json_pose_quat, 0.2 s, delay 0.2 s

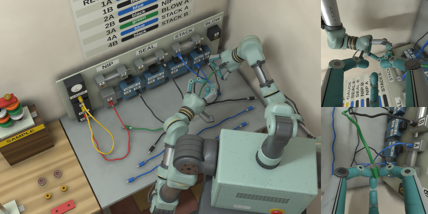R 582 145 245, 16 46 -88, 94 21 28, 11, tips 0 -14 132, 14 9 134, -10 2 130. L 457 176 313, 90 -44 0, -9 -17 -98, 29, tips 0 23 133, 19 -11 133, -19 -11 133. Base. Camera -520 226 1761, 50 7 -86, 13 -99 -1
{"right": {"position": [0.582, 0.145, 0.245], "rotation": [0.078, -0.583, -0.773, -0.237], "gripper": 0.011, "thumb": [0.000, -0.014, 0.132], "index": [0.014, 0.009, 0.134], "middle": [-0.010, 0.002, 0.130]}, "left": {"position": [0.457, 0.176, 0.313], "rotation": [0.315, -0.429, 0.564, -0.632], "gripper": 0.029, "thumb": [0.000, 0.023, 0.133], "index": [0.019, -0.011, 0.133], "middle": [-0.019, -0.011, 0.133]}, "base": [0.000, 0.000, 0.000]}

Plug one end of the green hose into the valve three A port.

{"right": {"position": [0.581, 0.142, 0.246], "rotation": [0.034, -0.574, -0.803, -0.158], "gripper": 0.000, "thumb": [0.000, -0.009, 0.128], "index": [0.001, 0.002, 0.125], "middle": [-0.002, 0.003, 0.126]}, "left": {"thumb": [0.000, 0.023, 0.132], "index": [0.020, -0.011, 0.133]}}
